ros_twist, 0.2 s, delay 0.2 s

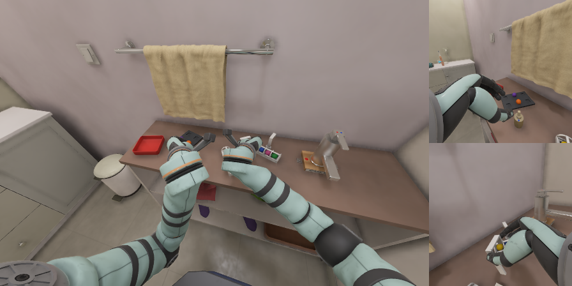R 601 38 128, 71 40 -58, 50 -86 2, 22, tips 13 16 104, 13 64 105, 6 38 52. L 470 212 194, 71 -6 -70, -23 -96 -16, 30, tips 12 -18 104, 18 -60 105, 3 -60 105. Base. Camera 187 25 520, 67 23 -71, 27 -96 -6

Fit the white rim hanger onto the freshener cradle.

right_twist: {linear: {x: -0.002, y: 0.007, z: -0.048}, angular: {x: 0.01, y: -0.01, z: -0.02}}
right_gripper: {position: 0.007}
right_thumb: {thumb_x: 0.000, thumb_y: 0.000, thumb_z: 0.000}
right_index: {index_x: 0.000, index_y: 0.000, index_z: 0.000}
right_middle: {middle_x: 0.000, middle_y: 0.000, middle_z: 0.000}
left_twist: {linear: {x: 0.000, y: 0.000, z: 0.000}, angular: {x: 0.00, y: 0.00, z: 0.00}}
left_gripper: {position: 0.029}
left_thumb: {thumb_x: 0.000, thumb_y: 0.000, thumb_z: 0.000}
left_index: {index_x: 0.000, index_y: 0.000, index_z: 0.000}
left_middle: {middle_x: 0.000, middle_y: 0.000, middle_z: 0.000}
cmd_vel: {linear: {x: 0.000, y: 0.000}, angular: {z: 0.00}}
